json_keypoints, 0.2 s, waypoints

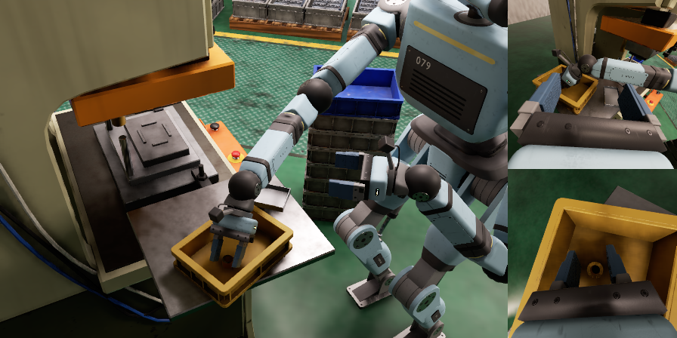R 873 125 1062, 56 49 -67, 66 -75 0, 44. L 620 178 1255, 72 -70 -7, -70 -71 -6, 94. Camera 1164 782 1940, -37 -67 -65, -87 49 0
{"right": {"points": [806.1, 66.3, 1142.1, 852.6, 148.5, 1061.6, 894.2, 100.6, 1061.7]}, "left": {"points": [534.5, 261.8, 1263.3, 580.4, 137.7, 1251.6, 660.1, 219.0, 1258.2]}}

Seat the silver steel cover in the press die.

{"right": {"points": [806.0, 66.4, 1148.1, 852.6, 148.5, 1067.5, 894.2, 100.5, 1067.7]}, "left": {"points": [534.5, 261.9, 1263.3, 580.5, 137.8, 1251.5, 660.2, 219.1, 1258.2]}}
